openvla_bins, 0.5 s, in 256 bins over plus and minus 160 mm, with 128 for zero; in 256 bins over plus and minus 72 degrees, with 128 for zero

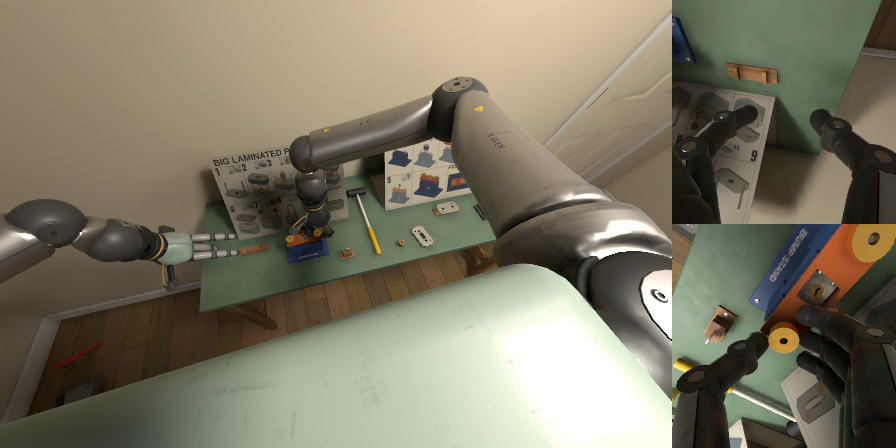R -60 24 729, 0 52 85, -82 -48 30, 24, tips 0 -22 145, 23 19 146, 0 20 147, -23 17 146. L -373 86 626, 11 24 96, -96 27 5, 44, tips 0 31 145, 23 -103 129, 0 -30 147, -23 -103 129. Base. Head -16 58. Camera 1598, 0 -52 -85

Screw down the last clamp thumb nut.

128 129 128 128 73 39 64 128 126 128 128 131 128 128 131 128 128 131 128 128 128 128 128 128 128 89 128 128 128 128 128 128 128 128 128 128 128 128 128 128 128 128 128
